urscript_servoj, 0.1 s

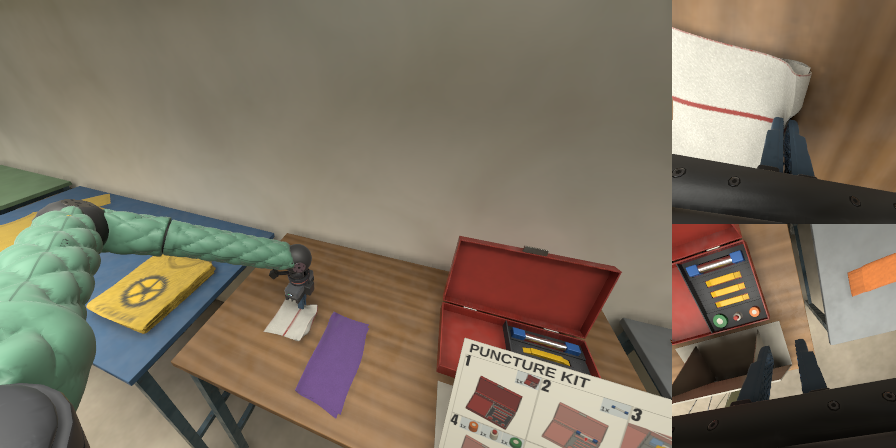R joints 111 83 -108 113 93 -91 -148, 627 -561 357, 0 0 -100, -4 -100 0, 26. L joints 76 60 -107 110 73 -66 -37, 652 350 21, -1 0 -100, 100 -3 -1, 4. Torso joints 799. Base. Camera 139 30 758, 77 29 -56, 35 -94 0
servoj([1.9288, 1.4458, -1.8844, 1.9694, 1.6244, -1.5904, -2.5807]) # right
rq_move(194) # right
servoj([1.3339, 1.0512, -1.8729, 1.9142, 1.2664, -1.1440, -0.6528]) # left
rq_move(246) # left
set_torso([0.799])
set_base([0.000, 0.000, 0.0000])

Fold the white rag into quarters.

servoj([1.3312, 1.0513, -1.8742, 1.9142, 1.2608, -1.1411, -0.6504]) # left
rq_move(243) # left
set_base([0.000, 0.000, -0.0002])
